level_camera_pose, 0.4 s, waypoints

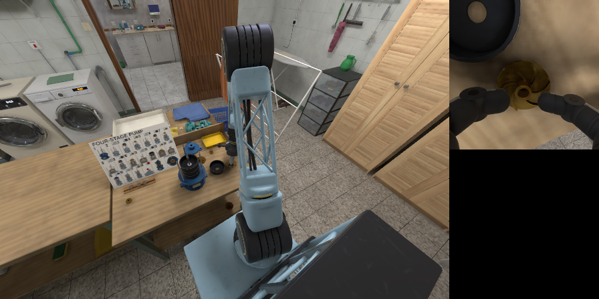R 46 799 637, -6 100 0, 14 1 99, 29, tips 0 -27 158, 30 125 157, 0 25 160, -30 125 156. Base. Camera 1632, 0 73 68, 100 0 0
R512700409494600500514501599029t500500500i500500500m500500500r500500500 B500500500

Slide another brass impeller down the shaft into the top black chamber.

R512703409494600500514501599016t500506500m500492500
